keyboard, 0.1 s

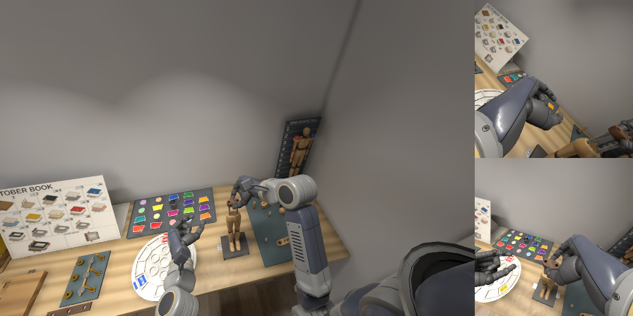R -9 499 330, -49 87 -10, -22 -1 98, 8, tips 16 31 124, 15 63 126, 7 45 62, -10 43 56, -22 42 51. L -134 557 294, 44 34 83, 88 0 -47, 17, tips 15 -24 124, 15 -69 126, 6 -43 75, -10 -40 66, -22 -39 60. Base. Camera 1634, 0 69 73, 100 0 0

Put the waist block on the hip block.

R> x8
